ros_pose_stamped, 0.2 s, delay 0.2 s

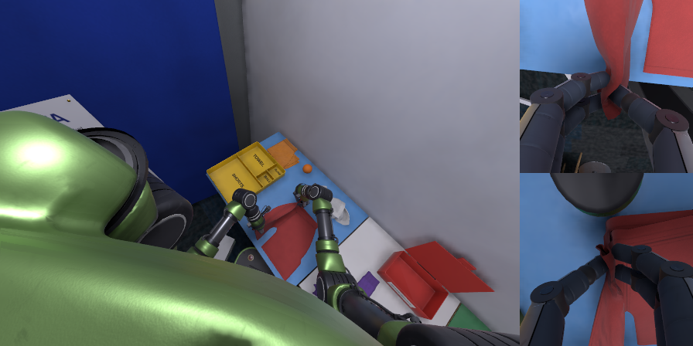R 493 -26 93, 0 0 -100, -48 -88 0, 1, tips 0 -5 146, 12 13 147, -12 13 147. L 260 125 146, 1 1 -100, -46 -89 -1, 0, tips 0 9 145, 12 -5 147, -12 -5 146. Base. Camera 93 28 1002, 45 21 -87, 42 -91 0
right_pose: {position: {x: 0.4925, y: -0.0256, z: 0.0927}, orientation: {x: 0.969, y: -0.246, z: 0.000, w: 0.000}}
right_gripper: {position: 0.0015}
right_thumb: {thumb_x: 0.0000, thumb_y: -0.0054, thumb_z: 0.1461}
right_index: {index_x: 0.0115, index_y: 0.0133, index_z: 0.1469}
right_middle: {middle_x: -0.0115, middle_y: 0.0130, middle_z: 0.1471}
left_pose: {position: {x: 0.2603, y: 0.1247, z: 0.1460}, orientation: {x: -0.971, y: 0.239, z: -0.001, w: 0.006}}
left_gripper: {position: 0.0000}
left_thumb: {thumb_x: 0.0000, thumb_y: 0.0091, thumb_z: 0.1454}
left_index: {index_x: 0.0115, index_y: -0.0053, index_z: 0.1468}
left_middle: {middle_x: -0.0115, middle_y: -0.0048, middle_z: 0.1456}
base: {forward: 0.0000, left: 0.0000, turn_left: 0.000}

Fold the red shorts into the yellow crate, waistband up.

right_pose: {position: {x: 0.4768, y: -0.0546, z: 0.1028}, orientation: {x: 0.969, y: -0.246, z: 0.005, w: -0.027}}
right_gripper: {position: 0.0000}
right_thumb: {thumb_x: 0.0000, thumb_y: 0.0200, thumb_z: 0.1304}
right_index: {index_x: 0.0115, index_y: -0.0063, index_z: 0.1381}
right_middle: {middle_x: -0.0115, middle_y: -0.0079, middle_z: 0.1373}
left_pose: {position: {x: 0.2336, y: 0.0755, z: 0.1617}, orientation: {x: -0.965, y: 0.258, z: -0.012, w: 0.041}}
left_thumb: {thumb_x: 0.0000, thumb_y: -0.0145, thumb_z: 0.1320}
left_index: {index_x: 0.0115, index_y: 0.0139, index_z: 0.1371}
left_middle: {middle_x: -0.0115, middle_y: 0.0107, middle_z: 0.1376}
base: {forward: -0.0001, left: 0.0000, turn_left: 0.000}
